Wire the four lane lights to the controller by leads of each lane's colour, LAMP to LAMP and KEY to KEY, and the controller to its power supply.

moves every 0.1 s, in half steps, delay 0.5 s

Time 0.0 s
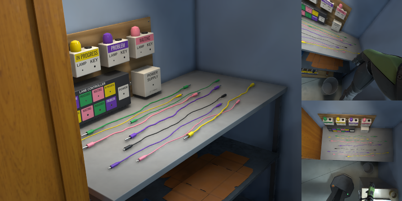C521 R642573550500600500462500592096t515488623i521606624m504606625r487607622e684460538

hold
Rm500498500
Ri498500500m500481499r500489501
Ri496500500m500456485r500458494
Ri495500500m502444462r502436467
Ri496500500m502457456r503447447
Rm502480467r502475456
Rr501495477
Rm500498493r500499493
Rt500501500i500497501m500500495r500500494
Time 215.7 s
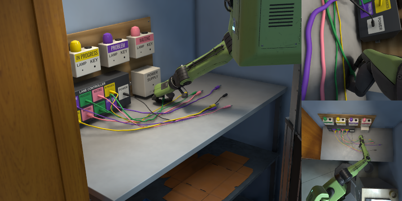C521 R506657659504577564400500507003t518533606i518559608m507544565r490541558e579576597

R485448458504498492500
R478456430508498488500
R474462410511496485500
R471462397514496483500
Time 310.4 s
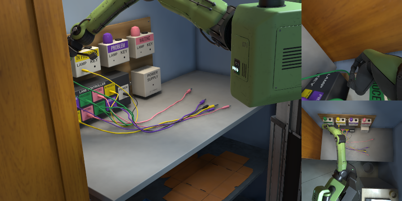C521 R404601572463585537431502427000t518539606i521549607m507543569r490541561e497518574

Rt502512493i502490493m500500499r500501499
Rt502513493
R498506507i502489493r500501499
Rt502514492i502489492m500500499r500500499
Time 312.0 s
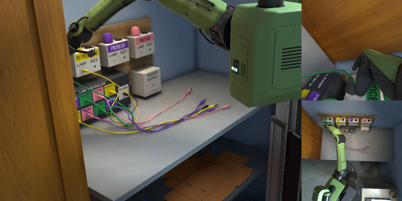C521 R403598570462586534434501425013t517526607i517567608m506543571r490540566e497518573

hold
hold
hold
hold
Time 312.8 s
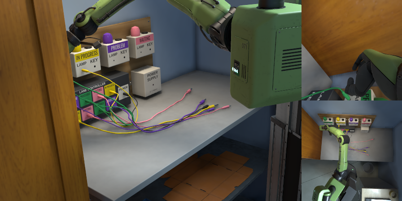C521 R408590560457588521441490420014t517527606i517568608m506543575r490540566e504514579

R477536541515508493500
R483532527512506495500
R493528514509504498500
R498522504
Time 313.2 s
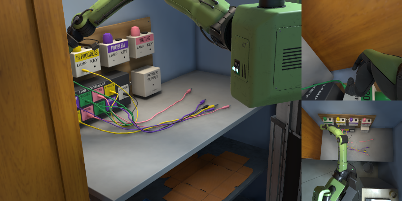C521 R406592565459588526439495421014t517527606i517568608m506543575r490540566e501515577

R500514500503502500500
hold
R500498500500500500500
hold
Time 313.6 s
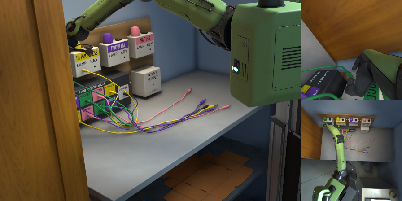C521 R401600574466586538434507425014t517527606i517568608m506543575r490540566e494518571

hold
hold
hold
hold
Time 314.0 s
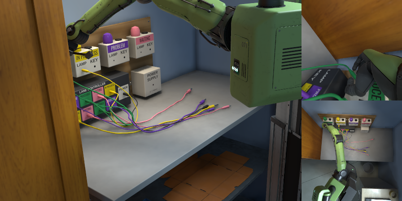C521 R401602574467585540433509426014t517527606i517568608m506543575r490540566e493520570

R499498498
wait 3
Rt500505500i500495500
hold
Ri500495500
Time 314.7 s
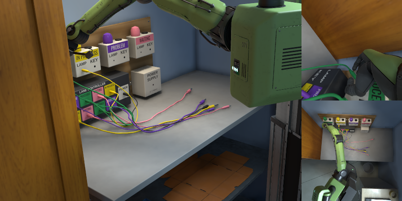C521 R401602574467585540433509426014t517527606i517568608m506543575r490540566e493520570

Ri501495500
Rt500501500i501495500
Rt500501500i501495500
Rt500503500i500495500
Rt500503500i500495500
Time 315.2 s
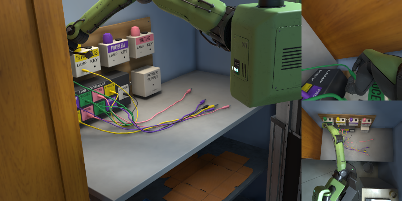C521 R401602574467585540433509426008t517530606i518564608m506543575r490540566e493520570

Rt500504500i500499500
Rt500500499i500498498
Rt501503497i501495496m500500498r500500498
Rt501506496i502491495m500500497r500500497
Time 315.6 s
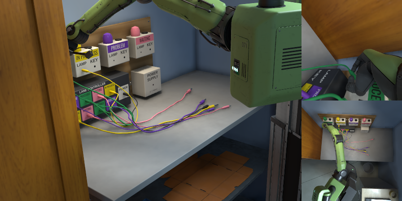C521 R401602574467585540433509426003t517532607i519559608m506543575r490540566e493520570

Rt501508496i502491495m500500497
Rt501509496i502491495m500500497r500500497
Rm500500497r500500497
Rm500500497
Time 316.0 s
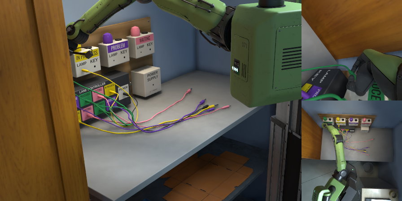C521 R401602574467585540433509426001t517534607i518557609m506543575r490540566e493520570

Rm500500497r500500497
hold
Rm500500497r500501497
hold
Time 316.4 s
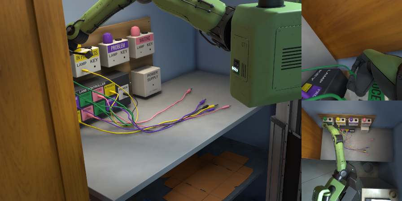C521 R401602574467585540433509426000t517535605i519555607m506543571r490540563e493520570

Rm500500497r500501498
R499496498
R500494497498500501500
Rm500501498r500501499
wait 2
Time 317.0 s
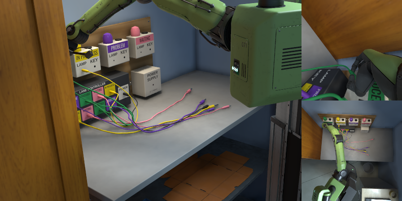C521 R401602574467586540433509426000t517535605i520556608m506543566r490541557e493520570

hold
Rt503514493i502485491m500500501r500500501
Rt504521487i504479485
R497498500503500503500t504522486i504478483r500501500
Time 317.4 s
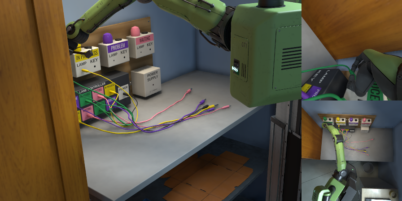C521 R401602574467586540433508426000t517535605i520556608m506544564r490542557e493519570

R495498504504500505500t504523485i505477482m500501500
R494498505504502507500
R494498505504502507500
R492496506504500507500m500500499
R492496506505500506500
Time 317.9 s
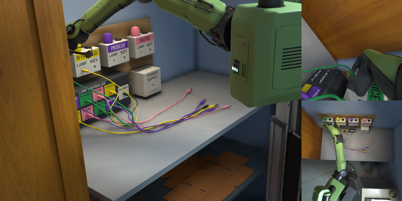C521 R401602574467586540433508426000t517536605i519555608m506544563r490542557e493519570

R491494508504502505500
R491494511504502505500
R489494512505502503500
R487494513506502500500
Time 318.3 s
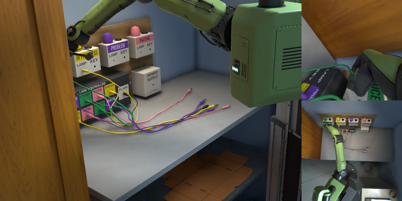C521 R400602574464583542432508427000t518536605i519555608m506545563r490543556e493520570

R484494516
R484494516503502500500
hold
hold
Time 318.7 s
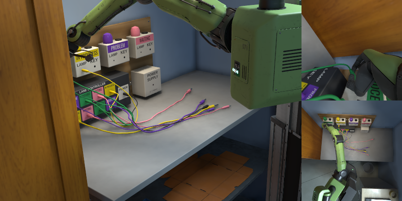C521 R400602575462581544432508427000t519536605i519555608m506545562r490543556e493520570

R494496508498502504500t501518489i503482487
R500496503494502505500t500506497i501493496
R501496502t500499500i500501500
R503492500497500503500t501498500i500502500
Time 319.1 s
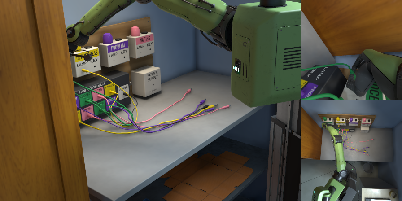C521 R399602575463581546432511427000t519536605i519555608m506545562r490543556e492520568

R509472492495496504500t501496500i500503500
R515454480490490506500t500496500i499503500
R516442476485488507500t499492500i499510499m500499505r500498504
R516446479485488507500t498495501i498509499m500498507r500499505
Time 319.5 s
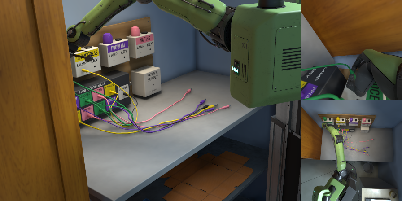C521 R399602575462581545432508427000t519536605i519555608m506545562r490543556e493520570

R508466488m500498508r500499505
Ri499502500m500500506r500499505
Rm500500505r500499505
Rr500499504
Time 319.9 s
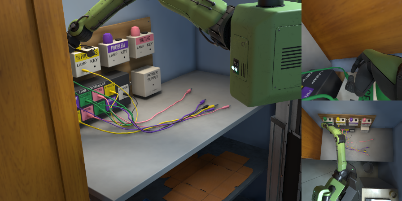C521 R401595573457581539435501424006t519531605i519559609m506545562r490543556e497517573

R503498500500500500500t500498500i500502500m500500502
R510498502498502510500
R518498503498504520500
R525498502499506527500
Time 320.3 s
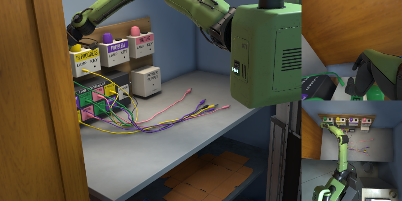C521 R402589570453582532438495421013t517527606i517567608m506543571r490541563e502516577

R527496501502508530500
R527494498504514530500
R529494497506518529500
R532494494509522526500
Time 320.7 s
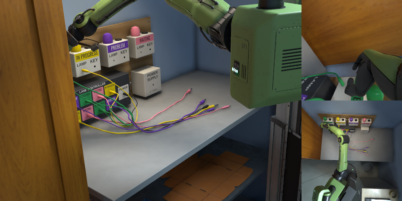C521 R403589570451581532438494422015t517526606i517569608m506543574r490541566e503516579

R537492498509526524500
R541490499510528521500
R547490500509530516500
R551488499509530514500
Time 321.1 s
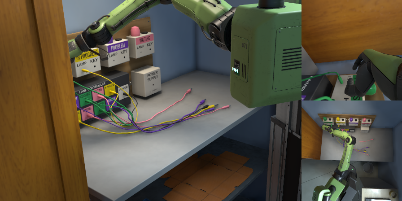C521 R408588571436567538435480427016t517525606i517569608m506543574r490541566e514523591

R552488500506528510500
R551488502504526507500
R544490502502524506500
R538490502501520504500
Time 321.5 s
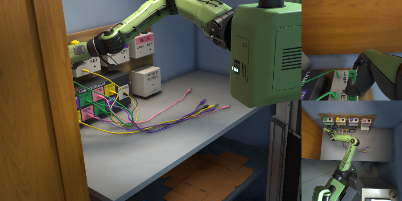C521 R416586571435554554426473438016t517525606i517569608m506543574r490541566e521535598

R528492500503514503500
R517498501501508502500
R507500502
hold
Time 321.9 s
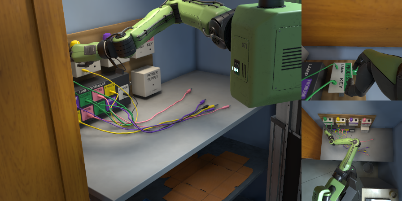C521 R427583571444548567417469453016t517525606i517569608m506543574r490541566e524544601

hold
B500500499
B500500493
B500500482
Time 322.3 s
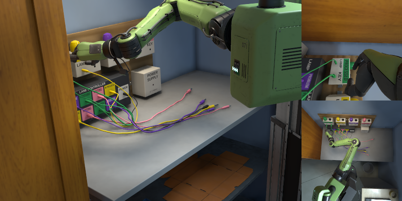C521 R433582572449546572414468460016t517525606i517569608m506543574r490541566e524541600

B500500467
R503498503e501508502 B500500454
Re505514503 B500500443
Re505516503 B500500435
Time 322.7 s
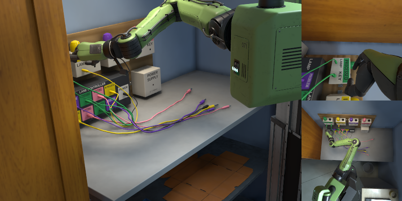C521 R433582572449546573414468460016t517525606i517569608m506543574r490541566e524542601

R501498502e504514502 B500500429
Re504516502 B500500425
Re503510500 B500500423
Re500504500 B500500423
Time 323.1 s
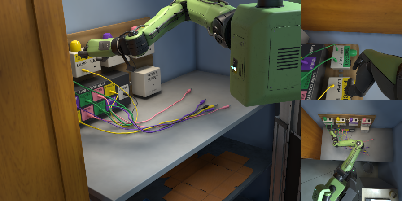C521 R443582588457546578410468470016t517525606i517569608m506543574r490541566e534542606

Re500500500 B500500427
Re497498500 B500500434
B500500442
R499500498 B500500452
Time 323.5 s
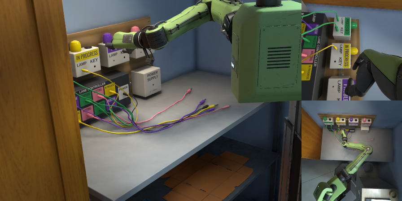C521 R464582613472546584406468486016t517525606i517569608m506543574r490541566e560546614

B500500464
R499500498 B500500478
B500500491
R496500498
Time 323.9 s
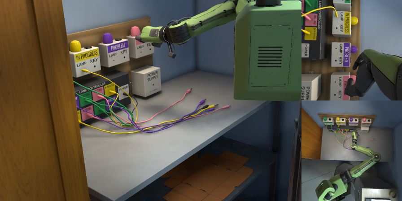C521 R494582636491546588406468507016t517525606i517569608m506543574r490541566e589546617

hold
R499500498
Re490484501
hold
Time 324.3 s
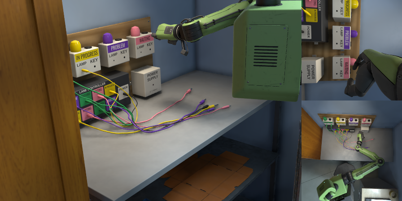C521 R512582646501546589407468517016t517525606i517569608m506543574r490541566e603547616

hold
hold
R514528501496506498500
R531556503489510496500
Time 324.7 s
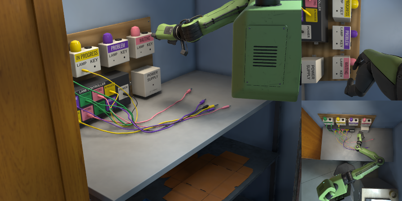C521 R511582646501546589407468517016t517525606i517569608m506543574r490541566e602543616

R542578504486514493500e518554500
R551592502484516493500e512540498
R558602501482518491500e509526498
R564610498479518491500e515534496
R567614499479516491500e513528497
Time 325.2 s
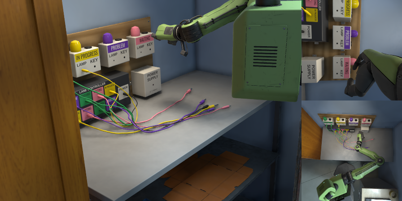C521 R512584646502547588407468519016t517525606i517569608m506543574r490541566e601541616

R571616501478514492500e512522495
R567610502478512495500e515522496
R564602501476510496500e515520496
R560592500477508498500e515518496
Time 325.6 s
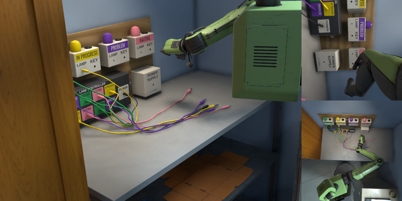C521 R523603646515556581409476533016t517525606i517569608m506543574r490541566e604550616

R554580499480506498500e516518494
R546566498483506499500e510512497
R536550496486504499500
R519526497
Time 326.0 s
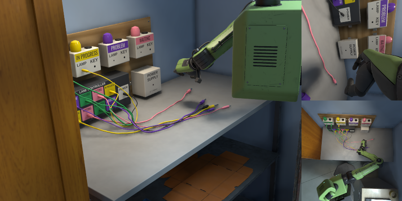C521 R537627646526567569412487545016t517525606i517569608m506543574r490541566e605553615

hold
R502500499
hold
hold
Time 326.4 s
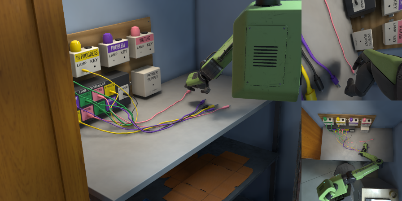C521 R548644646531576558414496551016t517525606i517569608m506543574r490541566e608556614

hold
R503508500497498500500t500502499i500498499e518518493
R505516503496496498500t500506499i501494498m500500498r500500499e532534486
R504520505t500502499i500497499m500501500r500499500e540546479
R501518502497498500500t500507498i501494498m500500498r500500498e536552478
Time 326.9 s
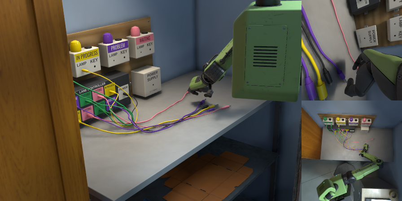C521 R551647645532577555415498552016t517525606i517569608m506543574r490541566e608556614

R496518498496498501500t500498501i500502501m500500502r500500501
R495518497497498503500m500500501
R496520498497500503500i499503502
R497518500497500503500
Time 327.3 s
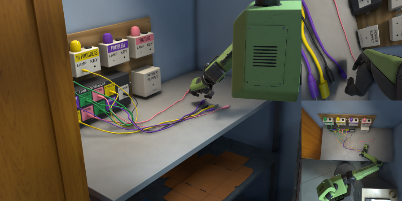C521 R552650646531578554414500551011t517528606i518566607m506543573r490541565e612560613

R498514501497500503500
R498512501
hold
hold
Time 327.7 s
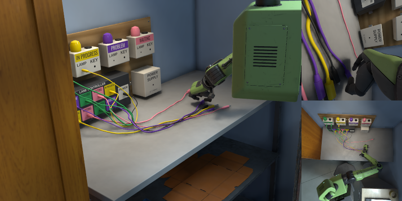C521 R551654645530580552413500550012t517528606i518567607m506544574r490540566e619570608

hold
Rt500505500i501495500
hold
Ri501495500
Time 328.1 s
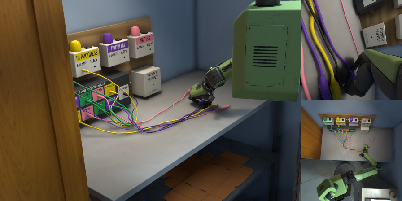C521 R551657646529581551413500550013t517527606i517567608m506544574r490540566e621577604

Ri500495500
Rt500501500i500495500
Rt500501500i500495500
Rt500499500i500499499
Rt501504498i501495497m500500499r500500499
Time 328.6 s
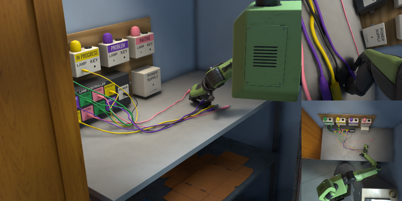C521 R551657646529581551413500550008t517530606i518564608m506544574r490540566e621577604

Rt501510495i502490494m500500497r500500497
Rt502514492i503487492
Rt501509495i502491495m500500497r500500497
Rt500505497i501494497m500500497r500500497
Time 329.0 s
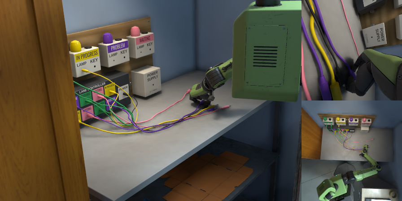C521 R551657646529581551413500550004t517532607i518559609m506544574r490540566e621577604

Rm500500497
Rm500500497r500500497
Rm500500497r500500497
hold
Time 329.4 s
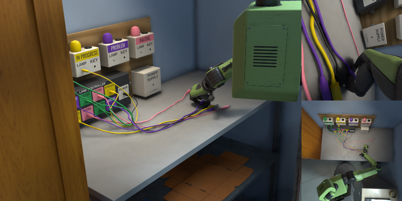C521 R551657646529581551413500550003t518533606i518558608m506544572r490541564e621577604

Rm500500497r500501497
hold
hold
R502496499m500501498r500501499
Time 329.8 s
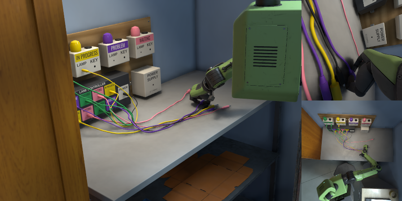C521 R551657646529581551413500550003t518533606i518559608m506544569r490541561e621577604

R502492499
R500490500
R500488500
R500488500
R500486500
